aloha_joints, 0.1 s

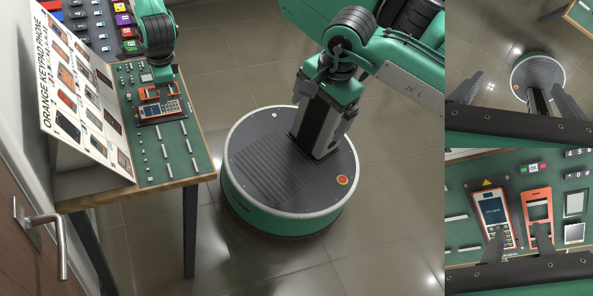R joints 86 37 -99 110 -97 81 -86, 527 -133 41, 0 -1 -100, -35 -94 1, 45. L joints 106 65 -85 133 108 -99 70, 398 270 251, 0 0 -100, 0 -100 0, 110. Torso joints 584. Base. Camera 928 568 893, -40 -43 -81, -79 61 7
[1.845, 1.132, -1.479, 2.318, 1.889, -1.736, 1.219, 1.00, 1.503, 0.649, -1.730, 1.915, -1.696, 1.408, -1.504, 0.41, 0.584, 0.000, 0.000, 0.000]

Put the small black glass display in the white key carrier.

[1.845, 1.132, -1.479, 2.318, 1.888, -1.736, 1.219, 1.00, 1.501, 0.767, -1.742, 2.036, -1.717, 1.408, -1.500, 0.40, 0.584, 0.000, 0.000, 0.000]
